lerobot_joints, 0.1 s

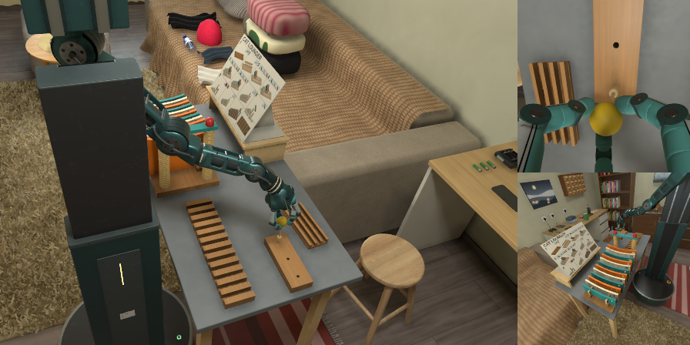R joints 111 34 39 -18 -22 -157, -127 -537 899, -11 -20 -97, 49 84 -23, 28, tips 0 -20 151, 20 11 152, -22 13 151. Torso joints 839. Base. Camera -980 64 2014, 65 -37 -66, -40 -91 11
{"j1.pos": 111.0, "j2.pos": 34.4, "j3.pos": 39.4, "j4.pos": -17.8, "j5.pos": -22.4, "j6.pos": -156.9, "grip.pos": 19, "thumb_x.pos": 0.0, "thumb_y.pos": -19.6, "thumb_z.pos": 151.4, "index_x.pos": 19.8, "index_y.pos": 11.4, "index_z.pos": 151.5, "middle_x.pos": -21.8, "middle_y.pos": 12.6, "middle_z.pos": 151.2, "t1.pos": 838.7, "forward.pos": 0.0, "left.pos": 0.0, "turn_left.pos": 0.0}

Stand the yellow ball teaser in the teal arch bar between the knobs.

{"j1.pos": 111.1, "j2.pos": 32.2, "j3.pos": 47.2, "j4.pos": -14.3, "j5.pos": -27.9, "j6.pos": -160.8, "grip.pos": 9, "thumb_x.pos": 0.0, "thumb_y.pos": -8.2, "thumb_z.pos": 146.0, "index_x.pos": 4.9, "index_y.pos": 3.5, "index_z.pos": 144.6, "middle_x.pos": -6.9, "middle_y.pos": 4.2, "middle_z.pos": 144.2, "t1.pos": 838.7, "forward.pos": -0.1, "left.pos": 0.0, "turn_left.pos": 0.0}
